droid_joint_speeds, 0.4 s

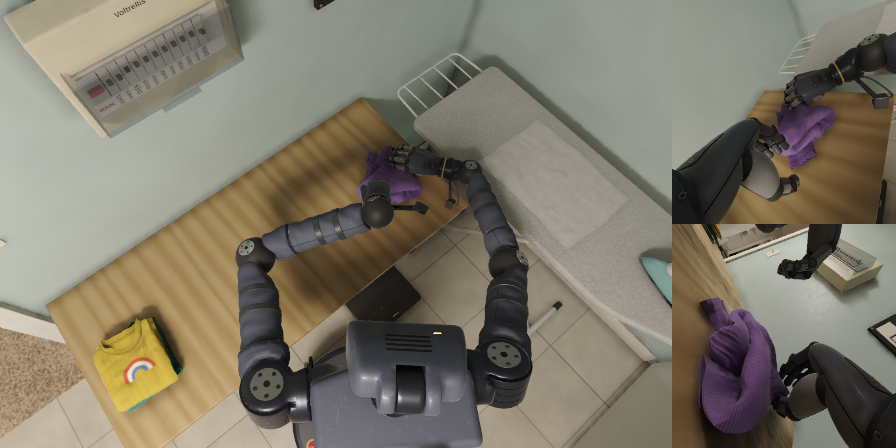R joints 56 27 -51 41 140 -60 -123, 714 -146 45, 53 55 -64, -7 78 62, 19, tips 15 27 124, 21 61 126, 4 61 125, -13 61 122, -28 65 109. L joints 72 10 -70 100 39 -94 73, 535 -71 138, -1 -9 -100, -100 9 0, 40, tips 15 -20 124, 21 -74 125, 4 -74 125, -13 -75 122, -28 -77 109. Torso joints 652. Base. Camera 29 103 1266, 38 -4 -92, -9 -100 0

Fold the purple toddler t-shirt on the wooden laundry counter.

[0.00, 0.02, 0.00, 0.04, -0.01, 0.01, 0.02, 0.96, 0.000, 0.015, 0.000, 0.000, -0.017, 0.001, 0.000, -0.015, 0.000, 0.000, -0.020, 0.000, -0.001, -0.020, 0.000, 0.00, 0.00, 0.00, 0.00, 0.00, 0.00, 0.00, 0.59, 0.000, 0.000, 0.000, 0.000, 0.000, 0.000, 0.000, 0.000, 0.000, 0.000, 0.000, 0.000, 0.000, 0.000, 0.000, 0.000, 0.000, 0.000, 0.000]
